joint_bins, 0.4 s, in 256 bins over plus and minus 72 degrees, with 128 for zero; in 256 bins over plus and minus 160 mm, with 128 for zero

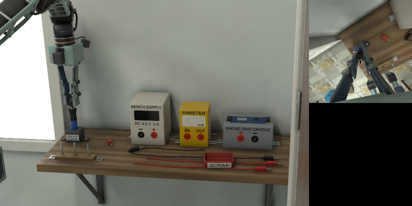R joints 19 62 42 64 -41 67 -148, 672 17 145, 2 -1 -100, -17 -98 1, 20. Torso joints 413. Base. Camera -754 -712 664, 90 28 -33, 29 -96 -4

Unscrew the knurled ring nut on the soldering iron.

127 129 127 128 128 127 130 66 128 128 128 128
